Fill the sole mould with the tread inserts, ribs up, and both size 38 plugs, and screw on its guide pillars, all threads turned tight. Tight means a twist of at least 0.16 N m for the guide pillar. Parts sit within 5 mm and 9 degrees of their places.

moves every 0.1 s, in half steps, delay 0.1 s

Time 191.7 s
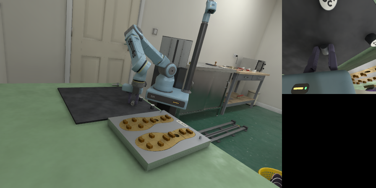C518 R505583449500600500598500482026e487495519

R504498498
R504484498
R500472498498504500500
R494466486496524502500
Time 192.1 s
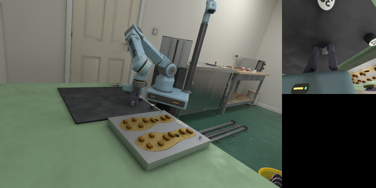C518 R506582448500600500598500482026e488494519

R489468472492544502503
R483474464490554504503e512492492
R477486467490558504500e510498488
R475492469492558506500e512496486
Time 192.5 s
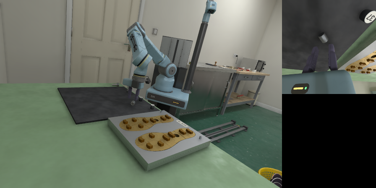C518 R504575444498600496592500461028e491491519

R473492473492556508500
R471494477492558508500
R469496479494558508500
R468496485494556510500e516498482
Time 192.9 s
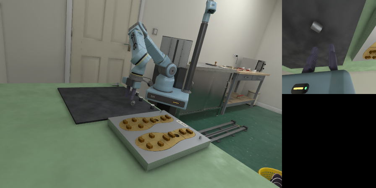C518 R497574437489599491562500422029e494490516

R468496489496558510500e514500482
R468498495498558510500
R470498497498556512500
R472498503498558512500
